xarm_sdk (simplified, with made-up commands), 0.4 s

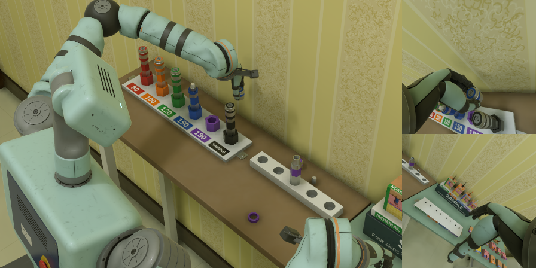R 317 -471 329, 0 0 -100, 100 0 0, 81, tips 13 -10 103, 18 89 104, 3 90 105. L 582 207 153, 9 -9 -99, -66 -75 0, 20, tips 13 -21 105, 20 -55 106, 5 -53 105. Base. Camera -212 -875 1237, 39 63 -67, 82 -57 -5
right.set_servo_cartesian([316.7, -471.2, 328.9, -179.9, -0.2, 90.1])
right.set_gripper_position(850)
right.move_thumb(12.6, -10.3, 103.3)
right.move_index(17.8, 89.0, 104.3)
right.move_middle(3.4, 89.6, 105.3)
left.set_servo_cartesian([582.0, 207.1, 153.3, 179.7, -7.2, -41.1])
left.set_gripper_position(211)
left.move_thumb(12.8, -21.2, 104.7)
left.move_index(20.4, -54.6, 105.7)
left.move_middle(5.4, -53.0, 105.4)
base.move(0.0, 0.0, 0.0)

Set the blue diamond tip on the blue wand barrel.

right.set_servo_cartesian([316.9, -471.1, 329.0, -179.9, -0.1, 90.1])
left.set_servo_cartesian([546.9, 294.2, 175.1, 179.6, -7.0, -58.6])
left.set_gripper_position(52)
left.move_thumb(13.8, -31.7, 102.4)
left.move_index(19.3, -48.4, 104.1)
left.move_middle(5.3, -49.0, 104.0)
base.move(0.1, -0.1, 0.0)
